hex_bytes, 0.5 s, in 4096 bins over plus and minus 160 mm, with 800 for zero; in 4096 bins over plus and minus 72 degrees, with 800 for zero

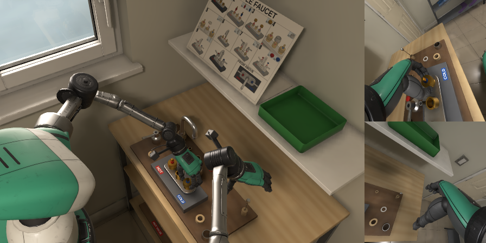R 200 909 597, 0 100 0, 95 0 31, 96, tips 15 -12 123, 21 106 124, 4 106 125, -13 107 122, -28 104 102. L 40 1147 772, -1 100 -1, -77 0 64, 30, tips 16 -25 124, 24 -70 126, 6 -69 125, -10 -43 56, -22 -42 51. Base. Camera 1237, 1 73 69, 100 -2 0

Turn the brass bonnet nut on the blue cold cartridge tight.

8008008008008008000008008008008008008008008008008008008008008008007F97E88027EF7FBE12D86800800800800800800800800800800800800800800800800800800
